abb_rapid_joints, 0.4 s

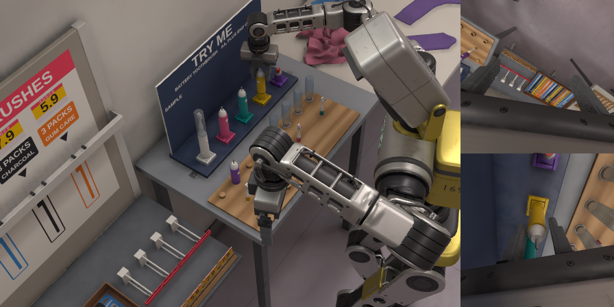R joints 83 56 -87 73 87 -86 -74, 514 -389 126, 0 0 -100, -100 -3 0, 36. L joints 11 138 16 100 143 -103 19, 292 341 476, 0 0 -100, 0 100 0, 110. Torso joints 425. Base. Camera 114 1000 1514, 23 -59 -77, -96 -27 -8
T_ROB_R: MoveAbsJ [82.7,55.5,-87.1,72.9,87.1,-85.6,-74.3], vmax, fine, tool0;
T_ROB_R: g_MoveTo 35.9;
T_ROB_L: MoveAbsJ [10.9,137.8,15.7,99.9,143.2,-103.3,18.8], vmax, fine, tool0;
T_ROB_L: g_MoveTo 110.0;
Set_torso [425.3];
Set_base [0.0,0.0,0.0];

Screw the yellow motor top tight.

T_ROB_R: MoveAbsJ [82.6,55.4,-86.9,72.5,87.1,-85.9,-111.2], vmax, fine, tool0;
T_ROB_R: g_MoveTo 23.9;
